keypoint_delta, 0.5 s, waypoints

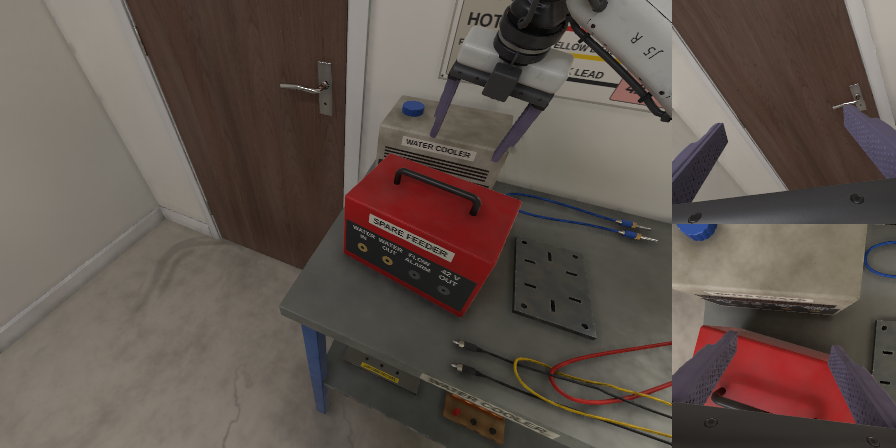R 226 274 467, 0 95 31, 88 15 -46, 100. L -318 -30 249, 5 15 99, 94 31 -10, 128. Base. Head -5 46. Camera 1365, 0 72 70, 100 0 0

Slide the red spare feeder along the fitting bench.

R521587545488511461463508437 L500500500500500500500500501 B500500500
